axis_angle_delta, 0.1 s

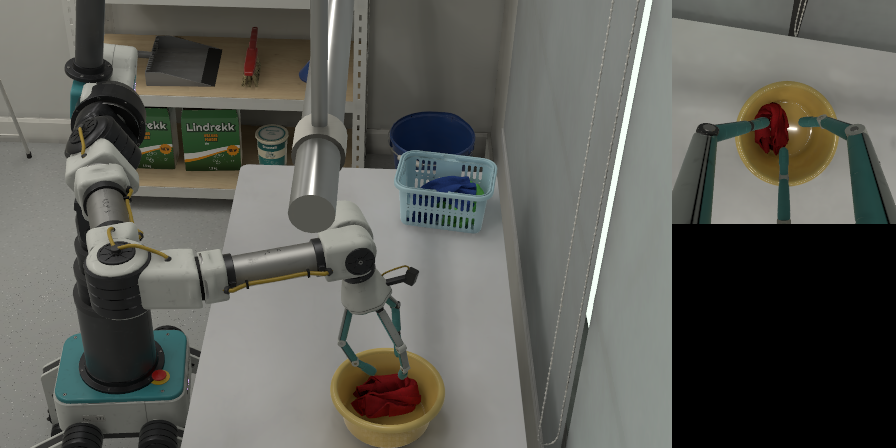R 562 -512 118, 28 -9 -96, -49 -87 -7, 52, tips 0 -32 199, 28 16 199, -28 16 199. Base. Camera 383 -1882 1475, 5 79 -61, 100 -6 0

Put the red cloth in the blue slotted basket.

position: 0.0 -0.2 -0.2; rotation: -0.99 0.08 0.06 0.2; gripper: 5.2; thumb: 0.0 0.0 0.0; index: 0.0 0.0 0.0; middle: 0.0 0.0 0.0
base: 0.0 0.0 0.0
